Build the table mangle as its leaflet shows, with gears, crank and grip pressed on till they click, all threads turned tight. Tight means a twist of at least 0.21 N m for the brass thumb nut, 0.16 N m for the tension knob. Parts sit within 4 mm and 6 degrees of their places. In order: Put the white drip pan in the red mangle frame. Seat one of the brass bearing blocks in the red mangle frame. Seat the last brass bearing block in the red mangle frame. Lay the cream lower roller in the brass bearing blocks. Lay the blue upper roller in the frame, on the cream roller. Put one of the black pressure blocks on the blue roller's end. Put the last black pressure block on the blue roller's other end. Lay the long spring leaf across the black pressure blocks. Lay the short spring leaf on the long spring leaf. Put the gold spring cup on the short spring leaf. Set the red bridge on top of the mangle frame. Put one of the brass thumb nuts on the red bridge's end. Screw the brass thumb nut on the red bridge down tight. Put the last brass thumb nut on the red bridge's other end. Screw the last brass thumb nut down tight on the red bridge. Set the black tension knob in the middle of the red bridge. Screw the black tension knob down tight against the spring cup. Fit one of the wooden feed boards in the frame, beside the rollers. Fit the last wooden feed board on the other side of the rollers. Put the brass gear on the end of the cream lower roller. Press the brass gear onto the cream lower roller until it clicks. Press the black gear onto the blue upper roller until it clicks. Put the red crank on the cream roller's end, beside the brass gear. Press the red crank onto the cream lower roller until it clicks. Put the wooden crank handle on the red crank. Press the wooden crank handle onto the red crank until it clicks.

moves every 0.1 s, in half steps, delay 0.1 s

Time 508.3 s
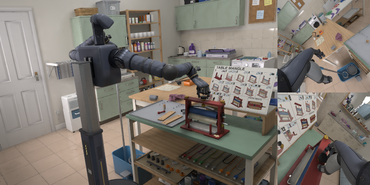C515 R600612616501600500567500426030t515515624i515578625m506543574r490541565l478540558e540558566 L441546774500600500426500433075t515498625i524408625m506408626r490460566l479460559e352537764

R496456505500478504500t500496500
R492466514503466503500
R489476519505464504500l501499501
R487486525505464504500
R486494529505464504500
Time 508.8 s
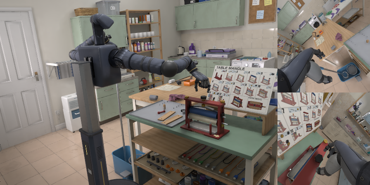C515 R599602618498600501580503441043t515507624i515586625m506543574r490540566l478539559e539552562 L441546774500600500426500433075t515498625i524408625m506408626r490460566l479460559e352537764

R485498530502464505500
R482502531502462505500
R481504533505462504500
R479506534505464504500
R479508533505464504500
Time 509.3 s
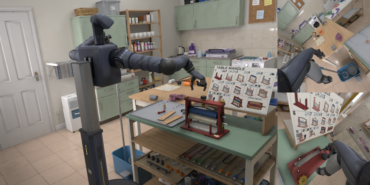C515 R594602627492600502596508472043t515507624i515586625m506543574r490540566l479539560e537549560 L441546774500600500426500433075t515498625i524408625m506408626r490460566l479460559e352537764

R479510534505464504500
R481512535505464504500
R480514537504464506500
R478514536503464503500
R478516536505464504500
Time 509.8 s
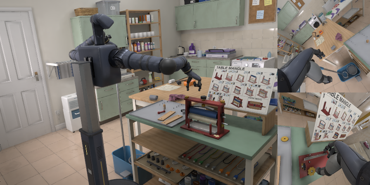C515 R588604636487599502599513506043t515507624i515586625m506543574r490540566l479539560e537548559 L441546774500600500426500433075t515498625i524408625m506408626r490460566l479460559e352537764

R479518534505462504500
R479518534505462504500
R478518536505464504500
R478520536505464504500
R478520536505464504500
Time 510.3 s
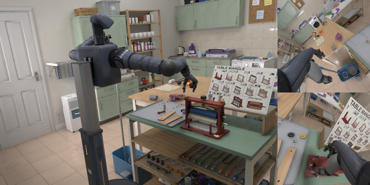C515 R582609646483599501590515540043t515507624i515586625m506543574r490540566l479539560e537551560 L441546774500600500426500433075t515498625i524408625m506408626r490460566l479460559e352537764

R476520535504464506500
R477520534504464506500
R477522534505464504500
R482518527504470502500
R489510515
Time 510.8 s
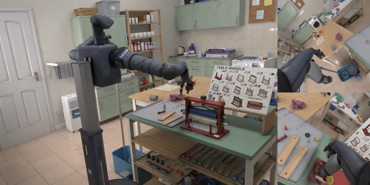C515 R575615655479598497571517568043t515507624i515586625m506543574r490540566l479539560e539557564 L441546774500600500426500433075t515498625i524408625m506408626r490460566l479460559e352537764

hold
hold
hold
R493512517501486503500
R483526534503474503500
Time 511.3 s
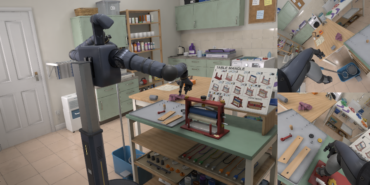C515 R574616657479598497566517573043t515507624i515586625m506543574r490540566l479539560e539559565 L441546774500600500426500433075t515498625i524408625m506408626r490460566l479460559e352537764

R480532541503468503500e511528531
R482528538503466503500
R481526535503464503500
R478526532503464503500
R479524528503466503500
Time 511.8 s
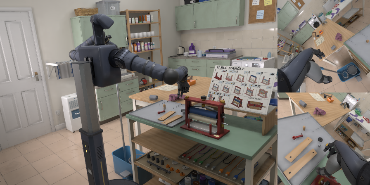C515 R569624666477597493542517589043t515507624i515586625m506543574r490540566l479539560e542566574 L441546774500600500426500433075t515498625i524408625m506408626r490460566l479460559e352537764

R479524528503466503500
R479526528505466504500
R480528526505466504500
R478526525505466504500
R477526523503464503500
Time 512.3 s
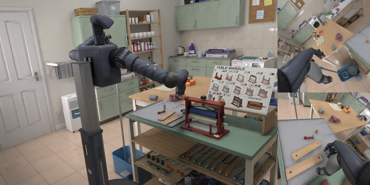C515 R563631673477597488510514598043t515507624i515586625m506543574r490540566l479539560e543574583 L441546774500600500426500433075t515498625i524408625m506408626r490460566l479460559e352537764

R477526523503464503500
R479526524505466504500
R477526523505466504500
R478528521503466503500
R478528521503466503500
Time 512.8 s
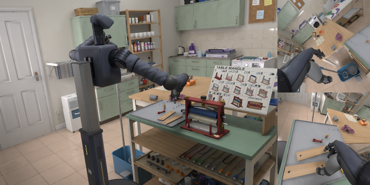C515 R557638680478596484477511597043t515507624i515586625m506543574r490540566l479539560e543580594 L441546774500600500426500433075t515498625i524408625m506408626r490460566l479460559e352537764

R476526520505466504500
R477526518505466504500
R477528518506466502500
R477530518506464502500
R478530517505464504500
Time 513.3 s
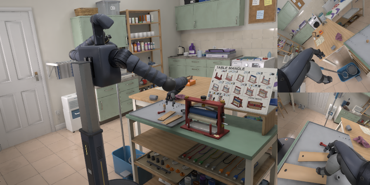C515 R551645685480596481447506585043t515507624i515586625m506543574r490540566l479539560e542585606 L441546774500600500426500433075t515498625i524408625m506408626r490460566l479460559e352537764

R480534517503466503500
R480538515504468502500
R484542513504470502500
R489544506504476502500
R494530504502486501500
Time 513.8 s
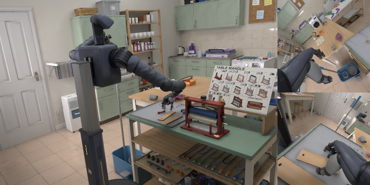C515 R546655689484596479423501564043t515507624i515586625m506543574r490540566l479539560e539588620 L441546774500600500426500433075t515498625i524408625m506408626r490460566l479460559e352537764

hold
hold
hold
R501518503
R501538507
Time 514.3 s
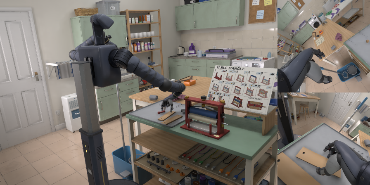C515 R545659689485597479419500559043t515507624i515586625m506543574r490540566l479539560e538589624 L441546774500600500426500433075t515498625i524408625m506408626r490460566l479460559e352537764

R499542506
R501536503
R500530500
R500520500
R500510500
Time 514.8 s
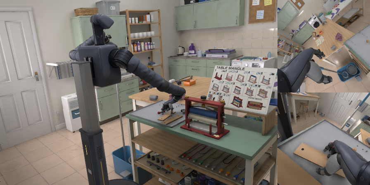C515 R545669691484597479419500559043t515507624i515586625m506543574r490540566l479539560e534591631 L441546774500600500426500433075t515498625i524408625m506408626r490460566l479460559e352537764

hold
Rt499501500
Rt499505500i500495500
Ri500494500
hold
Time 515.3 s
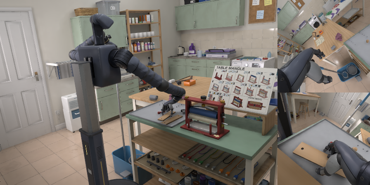C515 R545669691485597479419500559043t516506624i515586625m506543574r490540566l479539560e534591632 L440546774500600500426500433075t515498625i524408625m506408626r490460566l479460559e352537764

Rt499505500i500494500
Rt499505500i500494500
Rt499505500
Rt499500500i500495500
Ri500495500
hold
Ri500495500
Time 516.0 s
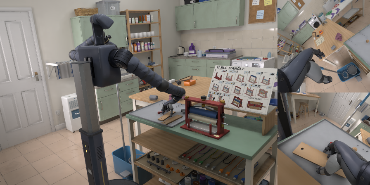C515 R545669691485597479419500559037t516508624i515578625m506543574r490540566l479539560e534591632 L440546774500600500426500433075t515498625i524408625m506408626r490460566l479460559e352537764

hold
Ri500495500
hold
Rt499506500
Rt500515499i501487498m500500498r500501498l500501498
Rt500524497i502479495m500500497r500500497l501500497
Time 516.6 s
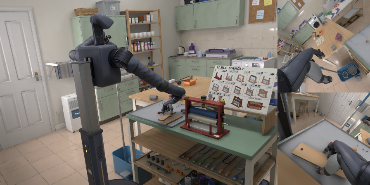C515 R545669691484597480419500559035t516509624i515576625m506543574r490540566l479539560e534591632 L440546774500600500426500433075t515498625i524408625m506408626r490460566l479460559e352537764

R502506496t500525496i502478494m500500497r500500497l501500497
Rt501526496i503478494m500500497r500500497l501500497
Rm500500497r500500497
Rm500500497r500500497l500500498
Ri502478494m500500497r500500497l500500498
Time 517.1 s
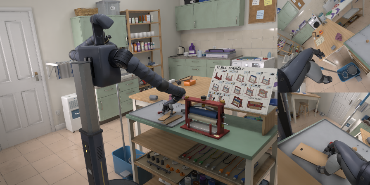C515 R545669691485597479419500559031t516512624i516573625m506544569r490540561l479539555e534591632 L440546774500600500426500433075t515498625i524408625m506408626r490460566l479460559e352537764

R499504497
R499492497m500500497r500501497l500501498
R501476498
R500452500m500500497l500501498e520484469
R500436496500498500500m500501498r499501499l500501499
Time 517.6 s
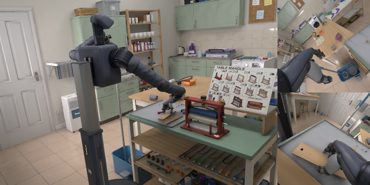C515 R545666691485597479419500559031t516512624i515573625m506544565r491541557l479540552e535591630 L441546774500600500426500433075t515498625i524408625m506408626r490460566l479460559e352537764

R501438483501488494500
R501448468498476488500
R500462450496470485500m500501499r500502499l500501499
R501470437496470485500
R503478427495470487500
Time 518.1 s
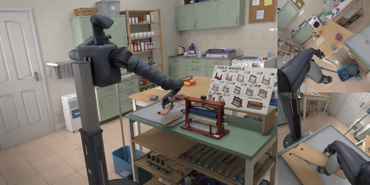C515 R546652682498597476411509544032t516512624i515573625m506545563r490542556l478542551e541586618 L441546774500600500426500433075t515498625i524408625m506408626r490460566l479460559e352537763

R505480422495468487500
R505482417497468488500
R508482416497468488500
R508480414496468489500
R512480412496468489500
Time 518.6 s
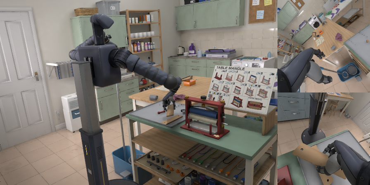C515 R549647661518595476404522515032t516512624i515573625m506545562r490543556l478542551e544580601 L441546774500600500426500433075t515498625i524408625m506408626r490460566l479460559e352537763

R517478409496468489500
R522476409495468491500
R523476410497468492500
R528474410499466493500
R534472410499466493500
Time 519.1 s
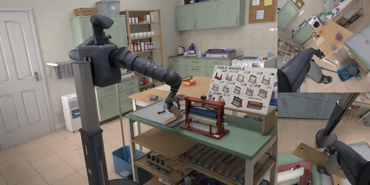C515 R555641636534592482406531485032t516512624i515573625m506545562r490543556l478542551e544570582 L441546774500600500426500433075t515498625i524408625m506408626r490460566l479460559e352537763

R541470411499468493500
R548470414499468493500
R553470416501466494500
R557472422502468496500
R560474430502470496500
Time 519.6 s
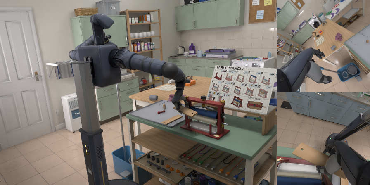C515 R568633613543590494418537457032t516512624i515573625m506545562r490543556l478542551e540555565 L441546774500600500426500433075t515498625i524408625m506408626r490460566l479460559e352537763

R558480442502474494500
R553488453502478494500
R548502469502480496500
R542512479502482496500
R524512489502488496500
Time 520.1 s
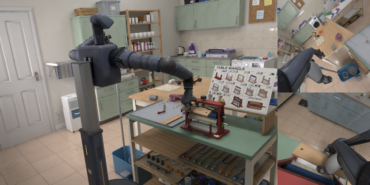C515 R583630601546588506430541441032t516512624i515573625m506545562r490543556l478542551e536547558 L441546774500600500426500433075t515498625i524408625m506408626r490460566l479460559e352537763

R508504497
hold
hold
hold
hold
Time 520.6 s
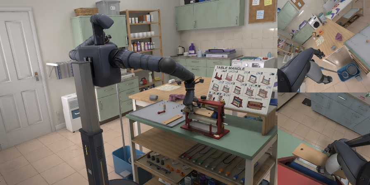C515 R585631601547588509433542439032t516512624i515573625m506545562r490543556l478542551e536547558 L441546774500600500426500433075t515498625i524408625m506408626r490460566l479460559e352537763

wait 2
R503516508
R508532512498500499500
R510540513
R509538510
R506532507
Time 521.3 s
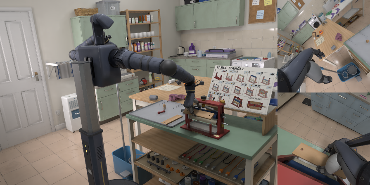C515 R586637603548588508433542438032t516512624i515573625m506545562r490543556l478542551e537551561 L441546774500600500426500433075t515498625i524408625m506408626r490460566l479460559e352537763

R503526503
R501524503e508506512
R501522503e505506509
R501512503
hold
